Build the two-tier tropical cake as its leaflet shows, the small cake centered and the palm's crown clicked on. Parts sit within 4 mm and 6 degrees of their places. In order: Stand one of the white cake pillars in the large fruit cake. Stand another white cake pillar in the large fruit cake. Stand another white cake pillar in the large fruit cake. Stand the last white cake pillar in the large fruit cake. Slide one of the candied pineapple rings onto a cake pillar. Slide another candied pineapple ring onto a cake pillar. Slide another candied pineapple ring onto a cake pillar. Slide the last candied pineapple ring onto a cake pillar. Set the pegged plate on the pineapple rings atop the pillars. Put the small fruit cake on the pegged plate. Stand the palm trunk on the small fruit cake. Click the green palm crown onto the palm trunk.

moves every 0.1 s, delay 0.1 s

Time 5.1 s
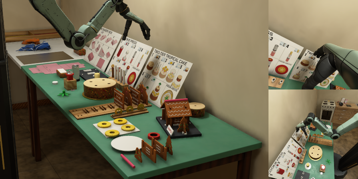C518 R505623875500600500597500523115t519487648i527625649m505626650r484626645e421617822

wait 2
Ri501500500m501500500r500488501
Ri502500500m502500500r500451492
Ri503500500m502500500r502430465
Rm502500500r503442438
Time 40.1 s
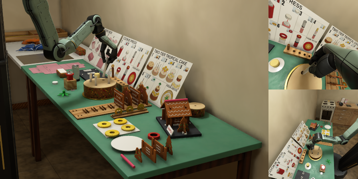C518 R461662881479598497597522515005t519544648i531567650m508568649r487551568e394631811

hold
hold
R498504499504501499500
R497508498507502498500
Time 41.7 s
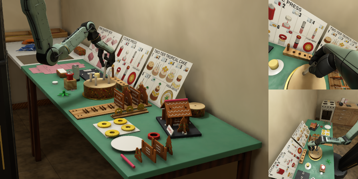C518 R458668881493600506599506515005t519544648i531567650m508568649r487551568e384634801

hold
hold
R496505499501500497500
R491511498501500493500
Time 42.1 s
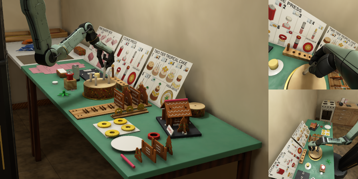C518 R458668881494600507599505515005t519544648i531567650m508568649r487551568e383635800

R491517498501500494500
R495522499501500496500
R498523500
R500521500t502509497m500497499r500501500
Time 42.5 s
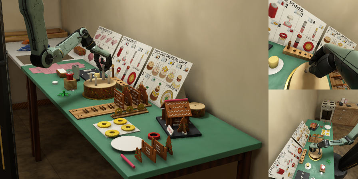C518 R455676880502600507599497515005t519544648i531567650m508568649r487551568e379636795

R500516500
R499510500
R499504500
R500501500
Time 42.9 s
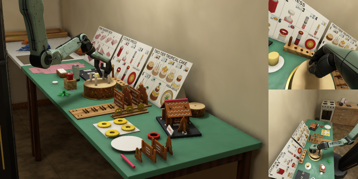C518 R455683880502600508599497515005t520544648i531567650m508568649r487552568e379636795

hold
hold
R500500500t501507498i499495498m500498499
R500501500t500502500i500498500m500499500
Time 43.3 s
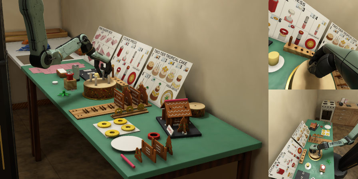C518 R455683881502600508599497515005t520544648i531567650m508568649r487552568e379636795

Rt500499500i500501500m500501500
hold
Ri500501500m500501500
Rt500499500i500501500m500501500
Rt500497500i500503500m500504500
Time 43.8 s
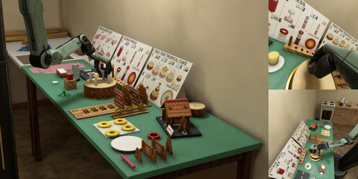C518 R455683881502600508599497515008t519542648i531569651m508569649r487552568e379636795

Rt500492500i500509499m500508500r500499503
Rt500491500i500511499m500509500r500497507
Rt500494500i500508500r500497508
Ri500503500r500499507
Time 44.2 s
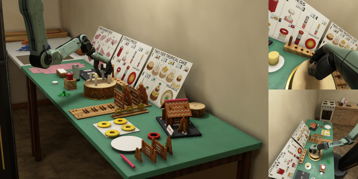C518 R455683881502600508599497515025t519534648i531578650m508578649r487549573e379636795

R500494500r500500505
R500486500
R500479500
R500475500t500499500i500501500m500501500r500500501
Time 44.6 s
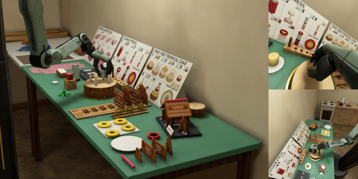C518 R455679880502600508599497515028t519533648i531580650m508579649r487549579e379636795

R501472495500498500500t500495500i500505500m500505500
R503469487499494500500t500492500i500508500m500508500
R506474475499492500500t500490500i500510500m500510500
R510483462499491500500t500489500i500510500m500511500
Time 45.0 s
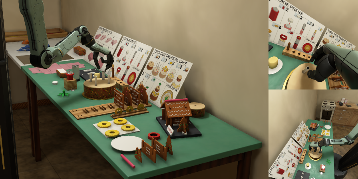C518 R456666877502600508598496521040t519527648i531586650m508586649r487549580e379636793

R511493453499491500500t500489500i500510500m500511500
R511501452499491500500t500489500i500511500m500511500
R511506453499491500500t500489500i500511500m500510500
R512507454499491500500t500491500i500509500m500508500
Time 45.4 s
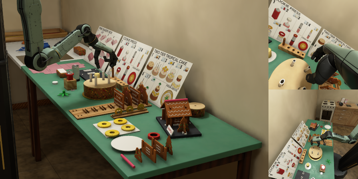C518 R461664856501600507594497535068t519513648i531600650m508600649r487549580e371636784

R511507455499492500500
R510507456499492500500
R511507457498492500500
R511507457498492500500
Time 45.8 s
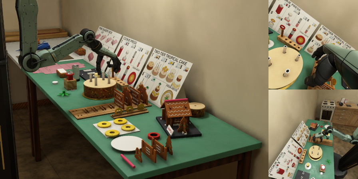C518 R465667836499600506588498547081t519506648i531607650m508606649r487549580e365636782

R510507457499492500500
R510507456498492499500
R511507454498491499500
R512507453498491500500
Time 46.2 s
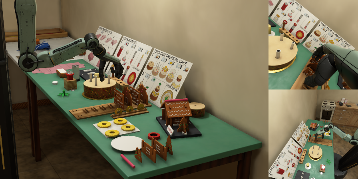C518 R470670816500600505581497559081t519506648i531607650m508606649r487549580e366636785

R512507453498491500500
R512508453498491500500
R511508452498491500500
R511507453498491501500
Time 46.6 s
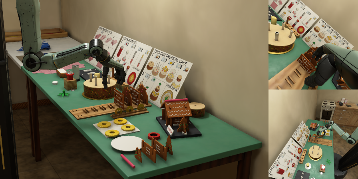C518 R475673795500600504572497570081t519506648i531607650m508606649r487549580e376636784

R512507453498491501500
R512508453498491500500
R512509452498491500500
R511512453498491500500
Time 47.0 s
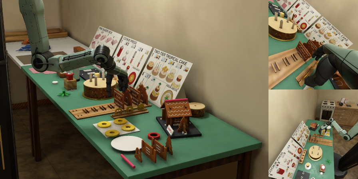C518 R479677773500600502561498579081t519506648i531607650m508606649r487549580e390635777

R510515456498491500500
R509522464499491500500
R507527472499492500500
R504525483498494500500
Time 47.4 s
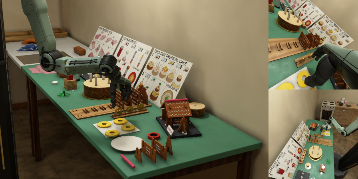C518 R484685755500600502549499587081t519506648i531607650m508606649r487549580e401631768

R502519493498496500500
R500510499
hold
hold
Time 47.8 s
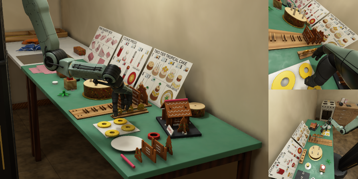C518 R484692752500600500544500590081t519506648i531607650m508606649r487549580e403630767

hold
R501510500t500501500i500499500
R501520500
R500523500
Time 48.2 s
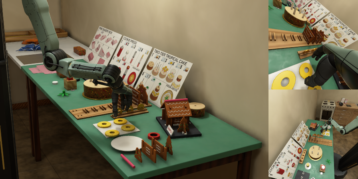C518 R484695752499600500545500590081t519506648i531606650m508606649r487549580e403630767

R500521500500500499500t501503500i500498500m500498500
R500516500t501506500i500494500m500495500
R500511500
R500505500t500505500i500494500m500495500
